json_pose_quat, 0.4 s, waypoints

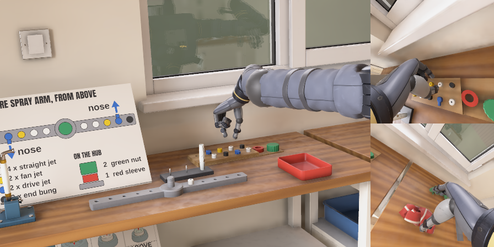R 559 -155 1052, 0 0 -100, 100 0 0, 96, tips 15 -12 123, 21 106 124, 4 106 125, -13 107 122, -28 104 102. L 758 358 868, -1 1 -100, -76 -65 0, 12, tips 15 -28 124, 15 -66 125, 6 -44 74, -10 -40 66, -22 -39 60. Base. Camera -806 761 1314, 96 -16 -24, -18 -98 -6
{"right": {"position": [0.559, -0.155, 1.052], "rotation": [0.000, -0.707, -0.707, 0.000], "gripper": 0.096, "thumb": [0.015, -0.012, 0.123], "index": [0.021, 0.106, 0.124], "middle": [0.004, 0.106, 0.125], "ring": [-0.013, 0.107, 0.122], "little": [-0.028, 0.104, 0.102]}, "left": {"position": [0.758, 0.358, 0.868], "rotation": [0.002, -0.907, 0.420, 0.005], "gripper": 0.012, "thumb": [0.015, -0.028, 0.124], "index": [0.015, -0.066, 0.125], "middle": [0.006, -0.044, 0.074], "ring": [-0.010, -0.040, 0.066], "little": [-0.022, -0.039, 0.060]}, "base": [0.000, 0.000, 0.000]}

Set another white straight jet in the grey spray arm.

{"left": {"position": [0.758, 0.359, 0.864], "rotation": [0.004, -0.907, 0.420, 0.003], "thumb": [0.015, -0.027, 0.125], "middle": [0.006, -0.043, 0.073], "little": [-0.021, -0.039, 0.059]}, "base": [0.000, 0.000, -0.001]}
